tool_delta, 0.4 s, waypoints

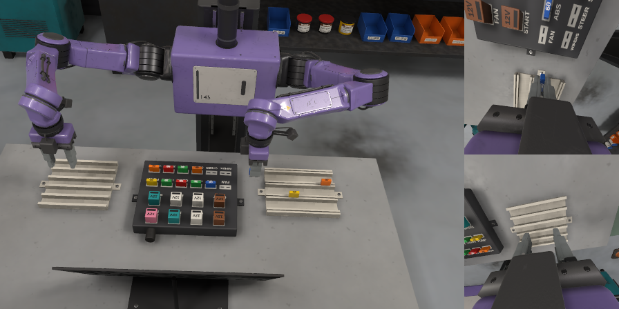R -406 882 762, 0 100 0, -100 0 1, 46. L 110 923 788, 1 100 0, 1 0 100, 8. Base. Camera 1030, 4 74 67, 100 -5 0

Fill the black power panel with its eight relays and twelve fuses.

R500500500500500500500 L604533506500501500492 B500500500
